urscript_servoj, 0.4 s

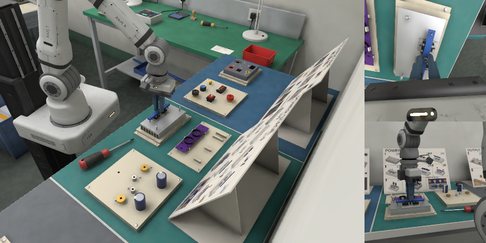R joints -12 7 128 0 46 98, 426 78 75, -1 0 -100, -100 -7 1, 10. Torso joints 418. Camera 790 -610 671, -28 71 -65, 92 39 3
servoj([-0.2068, 0.1187, 2.2293, 0.0054, 0.7997, 1.7080])
rq_move(232)
set_torso([0.418])

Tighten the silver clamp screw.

servoj([-0.2051, 0.1182, 2.2309, 0.0102, 0.7960, 2.3044])
rq_move(254)
